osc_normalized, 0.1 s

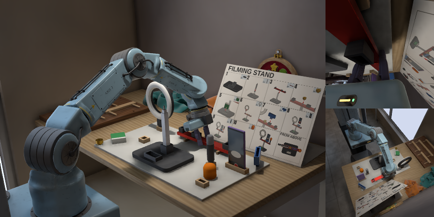R 708 92 31, 1 -31 -95, 100 1 0, 31. Base. Camera -407 -1090 738, 58 74 -33, 77 -63 -7

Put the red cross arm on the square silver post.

[-0.002, -0.007, 0.070, 0.000, 0.000, 0.088, 1.00, 0.000, 0.000, 0.000]
